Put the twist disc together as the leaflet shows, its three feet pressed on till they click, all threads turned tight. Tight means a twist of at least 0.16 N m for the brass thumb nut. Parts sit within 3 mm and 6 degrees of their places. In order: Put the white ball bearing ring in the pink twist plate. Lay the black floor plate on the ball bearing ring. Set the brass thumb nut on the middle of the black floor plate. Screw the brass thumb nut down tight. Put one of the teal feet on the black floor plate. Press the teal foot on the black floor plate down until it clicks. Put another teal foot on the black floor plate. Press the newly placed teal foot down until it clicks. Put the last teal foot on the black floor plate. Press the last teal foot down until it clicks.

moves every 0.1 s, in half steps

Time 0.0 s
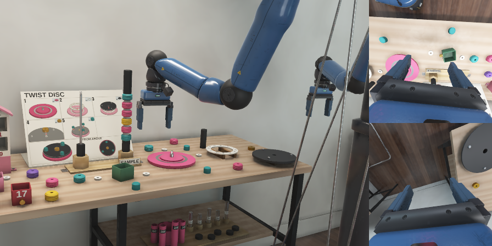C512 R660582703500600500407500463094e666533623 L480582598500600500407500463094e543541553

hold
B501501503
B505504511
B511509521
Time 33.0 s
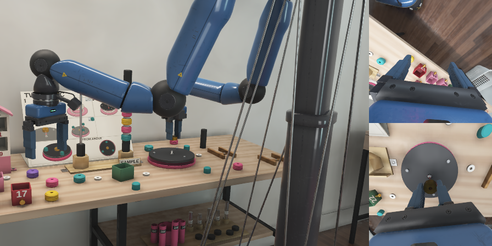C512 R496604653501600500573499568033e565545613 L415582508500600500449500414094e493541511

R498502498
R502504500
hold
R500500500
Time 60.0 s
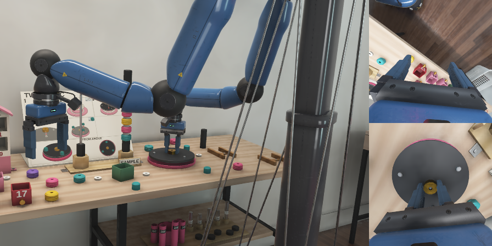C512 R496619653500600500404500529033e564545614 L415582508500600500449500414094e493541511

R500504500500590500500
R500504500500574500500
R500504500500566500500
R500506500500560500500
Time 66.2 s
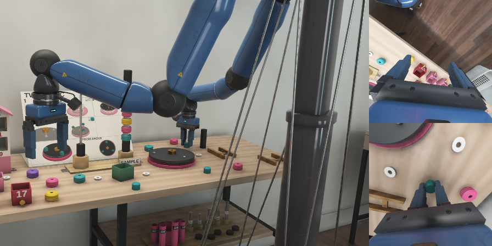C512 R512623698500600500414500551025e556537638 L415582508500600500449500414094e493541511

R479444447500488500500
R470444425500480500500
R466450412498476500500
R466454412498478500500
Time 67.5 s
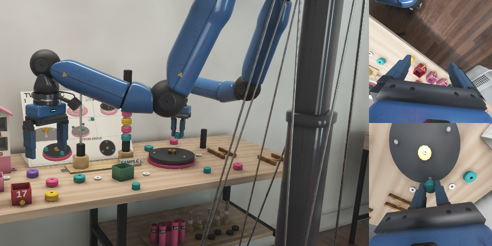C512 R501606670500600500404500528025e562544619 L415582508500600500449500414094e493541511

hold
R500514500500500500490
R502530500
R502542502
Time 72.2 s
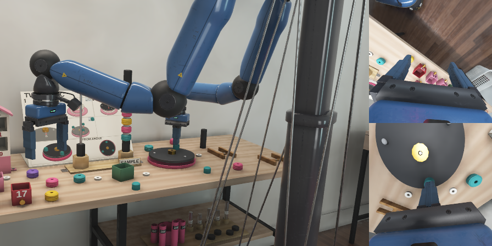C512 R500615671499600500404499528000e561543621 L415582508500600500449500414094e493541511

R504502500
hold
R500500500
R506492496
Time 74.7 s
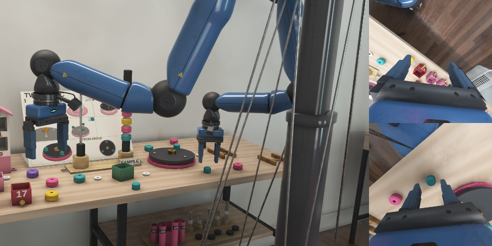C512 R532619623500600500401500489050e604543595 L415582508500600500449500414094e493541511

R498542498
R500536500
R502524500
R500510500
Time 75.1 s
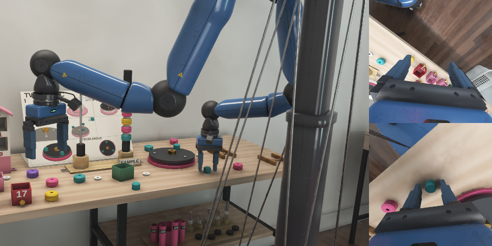C512 R532627623500600499401500489047e602544596 L415582508500600500449500414094e493541511

R500502500
hold
R500500500500500500475
hold
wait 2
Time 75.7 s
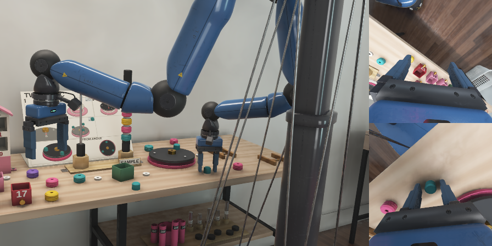C512 R531627623500600500401500489043e602544596 L415582508500600500449500414094e493541511

hold
hold
hold
hold
R500498500500500500494
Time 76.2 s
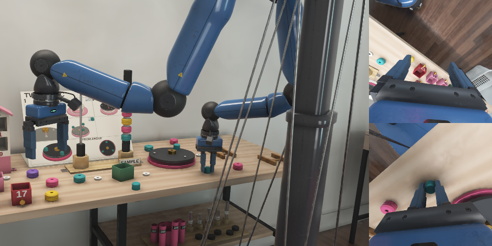C512 R531627623500600500401500489026e602544596 L415582508500600500449500414094e493541511

hold
hold
hold
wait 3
R500488500
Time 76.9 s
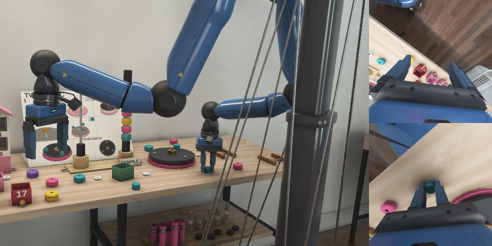C512 R531627623500600500401500489025e602544596 L415582508500600500449500414094e493541511

R496472502
R483456513500498500500
R465446528500494500500
R444444541500490500500
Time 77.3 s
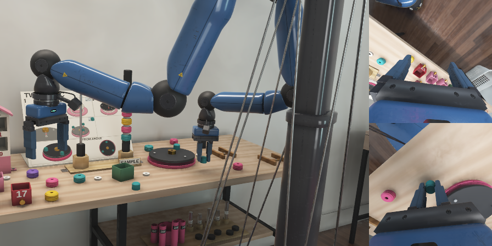C512 R526617627500600499401500485025e600544596 L415582508500600500449500414094e493541511

R430448549500488498500
R430454551500488498500
R438460545500490500500
R457470532502494500500
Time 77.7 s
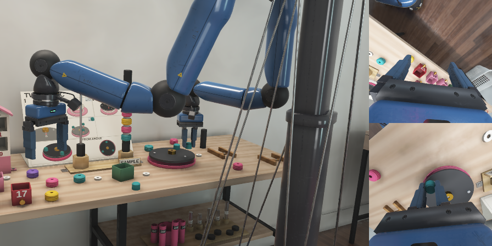C512 R511607638500600499403500478025e584547602 L415582508500600500449500414094e493541511

R475482517502496500500
R488494507
R498502502
R500504500
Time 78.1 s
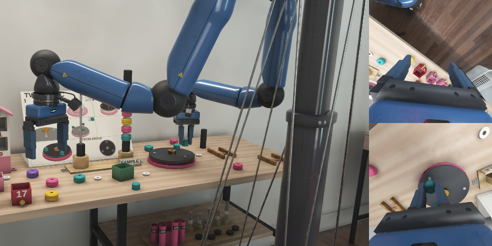C512 R509606639501600500403501476025e581547604 L415582508500600500449500414094e493541511

R500504500
hold
hold
hold
R502512500500500500490
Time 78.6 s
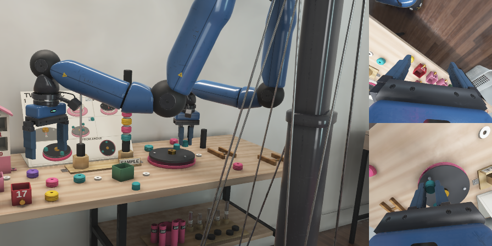C512 R509606639501600500403501476025e581547604 L415582508500600500449500414094e493541511

R504528502
R504542502
R504548502
R502540502
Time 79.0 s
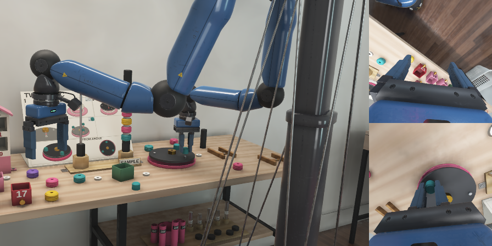C512 R510615640501600500403501476025e580547604 L415582508500600500449500414094e493541511

R500526500
hold
R502502500
R502500500
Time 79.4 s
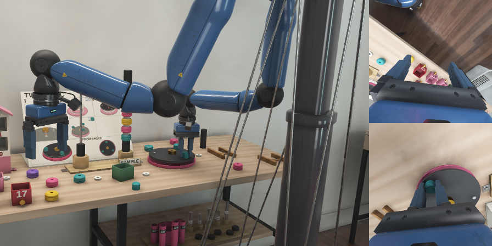C512 R510619640501600500403501476026e580547604 L415582508500600500449500414094e493541511

hold
R500500500500500500510
hold
hold
hold
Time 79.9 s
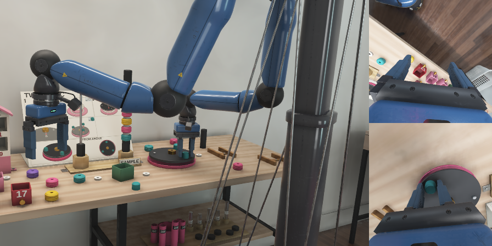C512 R510619640500600500403500476036e580547604 L415582508500600500449500414094e493541511

R500496500
R500484500
R500472500
R500474500
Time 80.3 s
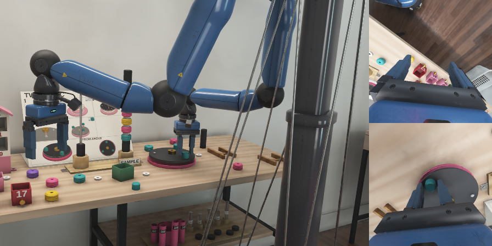C512 R510615640500600500403500476036e581547604 L415582508500600500449500414094e493541511

R500482500
hold
hold
R500498502498500500464
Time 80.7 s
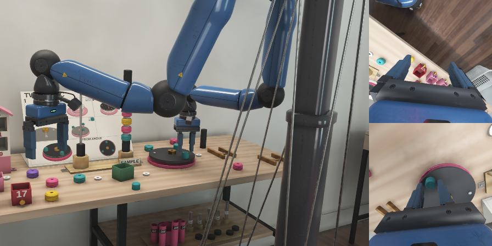C512 R510613640500600500403501476036e581547604 L415582508500600500449500414094e493541511

hold
R500500500
hold
hold
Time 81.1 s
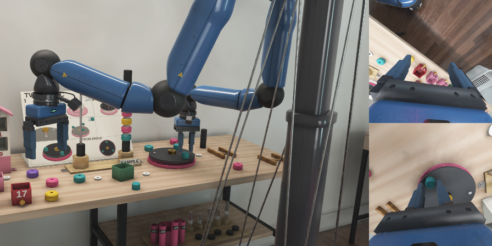C512 R510613640500600499403500476025e580547604 L415582508500600500449500414094e493541511

hold
hold
hold
hold
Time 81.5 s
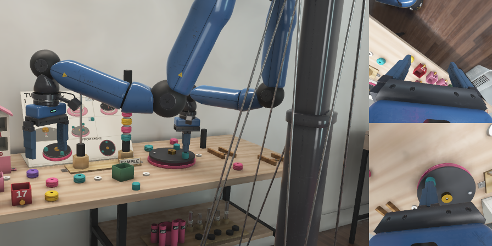C512 R510613640500600499403500476000e580547604 L415582508500600500449500414094e493541511

R500508500
R500518500
R500522500
R502524500
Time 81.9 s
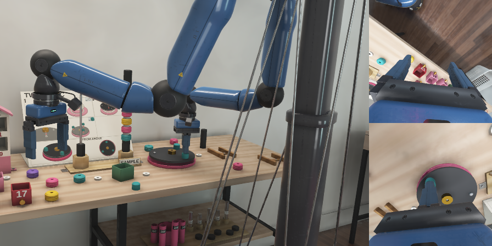C512 R510615640500600500403500476000e580547604 L415582508500600500449500414094e493541511

R502530500
R502532500
R502534500
R502536500
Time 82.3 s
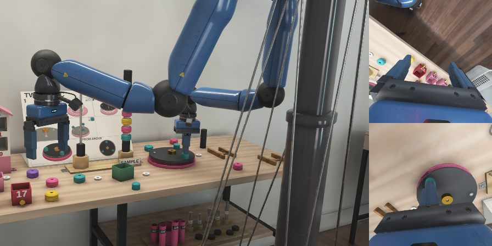C512 R510615640500600501403500476000e580547604 L416582508500600500449500414094e493541511

R496504504500500500510
R496504504500500500505
hold
hold
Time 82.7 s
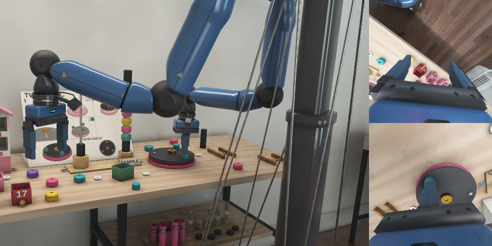C512 R509615640500600500403500476000e580547604 L415582508500600500449500414094e493541511

R500504500500500500500
L500500500
R502498498
R502488492500498500500
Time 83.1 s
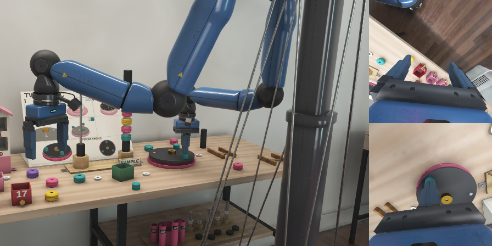C512 R509614640500600500403500476000e580547604 L415582508500600500449500414094e493541511

R491480474500494500506
R471484445500488500500
R454492420500484500513
R444500407500480500500
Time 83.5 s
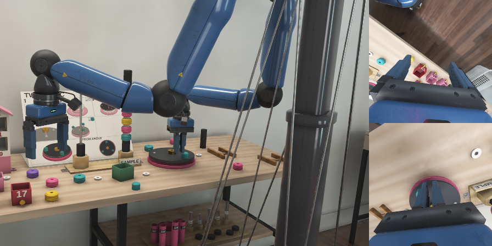C512 R502612626500600501406500466013e579547605 L415582508500600500449500414094e493541511

R439506401500478500513
R437508401498478500500
R437508401498478500514
R439510399498478502500
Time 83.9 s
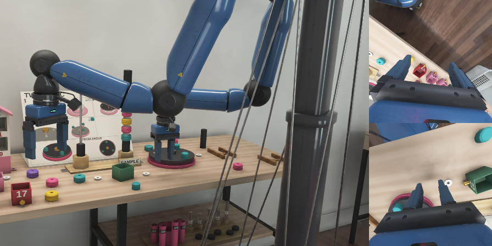C512 R488614604500600501413501451040e569546605 L415582508500600500449500414094e493541511

R439510399498478502508
R437508399498478500500
R439506401498478500500
R444506409498480500500
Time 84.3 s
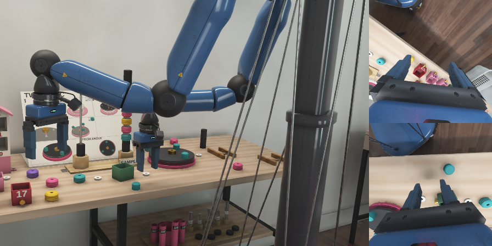C512 R475616582500600500422500437048e553543599 L415582508500600500449500414094e493541511

R452506422498482500500
R467502447498488500500
R483500471500494500503
R493500488
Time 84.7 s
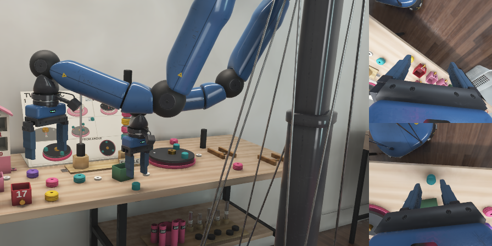C512 R468616572501600500428501431048e543538593 L415582508500600500449500414094e493541511

hold
hold
hold
hold
hold
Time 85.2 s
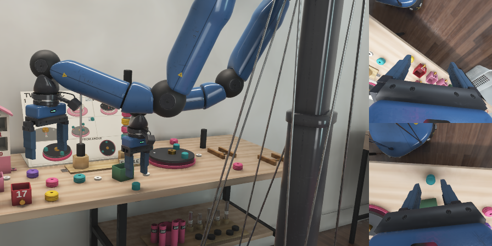C512 R468617572501600500428501431051e543538593 L415582508500600500449500414094e493541511

R500510500
R500524500500500500497
R500536500
R500540500
